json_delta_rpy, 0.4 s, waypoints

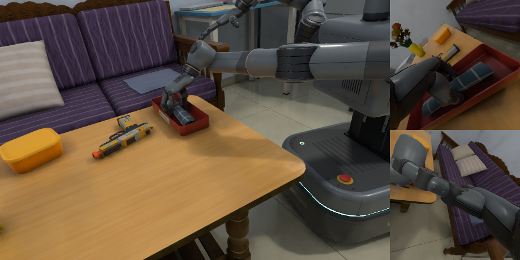R 365 -385 647, 9 -2 -100, 94 -34 9, 96, tips 125 9 36, 33 143 96, 6 153 101, -22 144 97. L 631 -217 476, 9 2 -100, -97 -23 -9, 42, tips 16 -17 124, 26 -76 125, 6 -76 125, -13 -40 66. Base. Camera 720 625 862, -15 -85 -50, -96 24 -11

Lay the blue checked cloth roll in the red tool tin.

{"right": {"position": {"x": 0.0, "y": 0.1, "z": 0.0}, "thumb": {"thumb_x": 0.1, "thumb_y": 1.0, "thumb_z": 0.6}, "index": {"index_x": 0.4, "index_y": -0.1, "index_z": 0.1}, "middle": {"middle_x": 0.0, "middle_y": -0.1, "middle_z": 0.1}, "ring": {"ring_x": -0.1, "ring_y": 0.0, "ring_z": 0.0}}, "left": {"position": {"x": -0.3, "y": 0.0, "z": 45.6}, "thumb": {"thumb_x": 0.1, "thumb_y": 0.3, "thumb_z": 0.0}, "index": {"index_x": -0.5, "index_y": 0.5, "index_z": 0.6}, "middle": {"middle_x": 0.0, "middle_y": -0.1, "middle_z": 0.0}, "ring": {"ring_x": 0.0, "ring_y": 0.0, "ring_z": -0.6}}}
